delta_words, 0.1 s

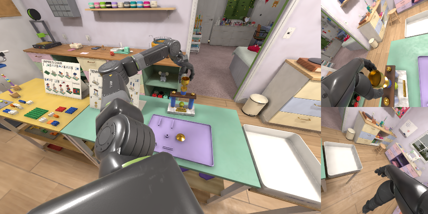R 505 232 -87, 0 100 0, 91 0 41, 96, tips 15 -12 123, 21 106 124, 4 106 125, -13 107 122, -28 104 102. L 151 350 630, 0 100 0, -90 0 -43, 59, tips 15 -10 125, 24 -84 126, 6 -84 126, -10 -39 63, -22 -40 56. Base. Head 66 42. Camera 613, -1 68 73, 100 1 0

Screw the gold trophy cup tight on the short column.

R right 0t500500500 L right 1 ccw 27 close 1t501500500i500500500m500500500r500500501l500500501 B500500500
